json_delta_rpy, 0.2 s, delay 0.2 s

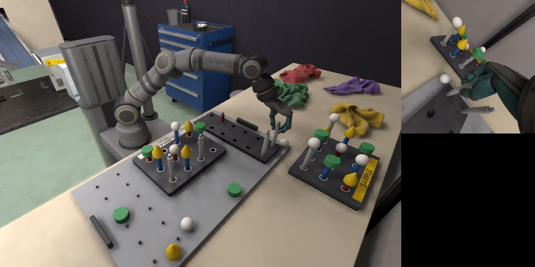R 581 273 103, -1 0 -100, 98 17 -1, 8, tips 13 29 105, 20 49 105, 6 49 106. Base. Camera 799 -297 514, -57 55 -61, 70 71 -1

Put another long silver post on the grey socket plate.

{"arm": {"position": {"x": -1.2, "y": -0.8, "z": 16.6}, "grip": 0.00}}
